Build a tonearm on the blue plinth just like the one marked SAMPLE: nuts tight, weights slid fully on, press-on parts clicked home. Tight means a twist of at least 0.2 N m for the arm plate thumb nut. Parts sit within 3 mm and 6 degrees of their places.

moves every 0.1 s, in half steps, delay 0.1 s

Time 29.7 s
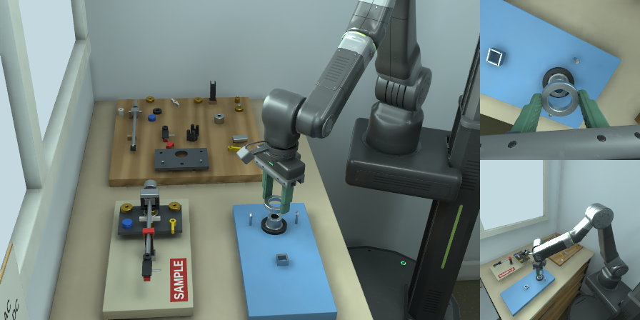C534 R527704507500600500442500581050e581589558

hold
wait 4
R499500504
hold
hold
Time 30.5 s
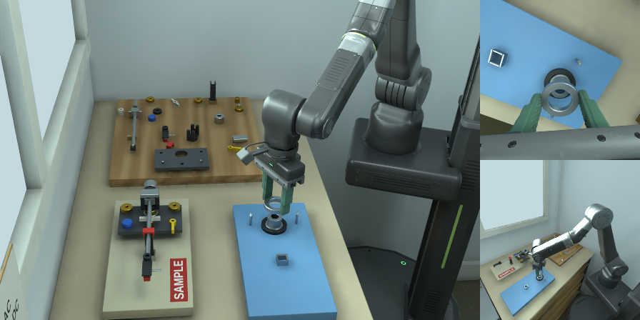C534 R526704507500600500442500582050e580590558

hold
R502516502
R502532502
R502532500
R502524500
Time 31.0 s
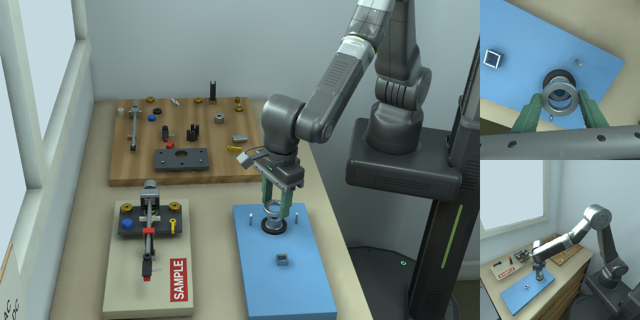C534 R526708507500600500442500582050e579591556

R502522502
R502522502
R500522502
R502520502
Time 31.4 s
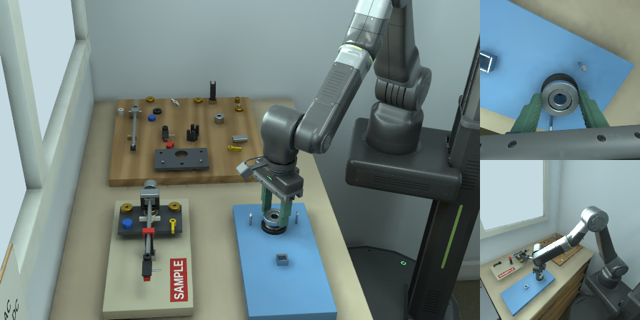C534 R526713507500600500442500582050e578593554

R502512502
hold
hold
R500500502500500500512
hold
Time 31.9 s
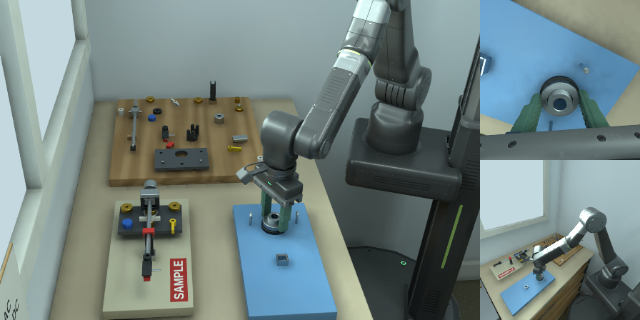C534 R527716507500600500442500582050e577594553

hold
hold
hold
hold
R502486502
